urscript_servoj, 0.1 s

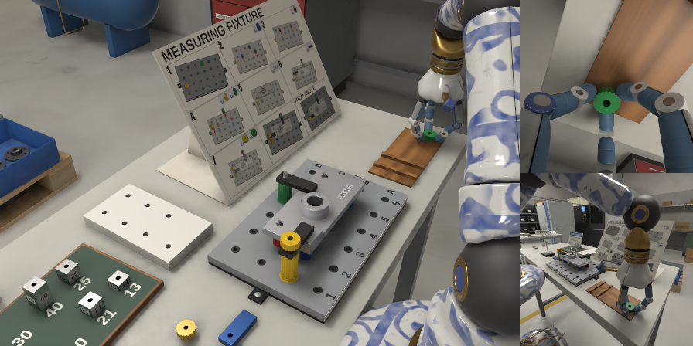R joints 62 45 -8 74 6 62 -67, 283 -517 21, 0 0 -100, 100 -7 0, 25, tips 0 -21 147, 18 10 147, -17 10 147. Torso joints 471. Base. Camera 85 442 593, 45 -67 -60, -83 -55 -1
servoj([1.0811, 0.7826, -0.1396, 1.2915, 0.1122, 1.0789, -1.1659])
rq_move(210)
set_thumb([0.000, -0.021, 0.147])
set_index([0.018, 0.010, 0.147])
set_middle([-0.017, 0.010, 0.147])
set_torso([0.471])
set_base([0.000, 0.000, 0.0000])

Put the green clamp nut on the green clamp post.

rq_move(240)
set_thumb([0.000, -0.010, 0.142])
set_index([0.004, 0.002, 0.140])
set_middle([-0.003, 0.002, 0.139])
set_base([0.000, 0.000, -0.0001])
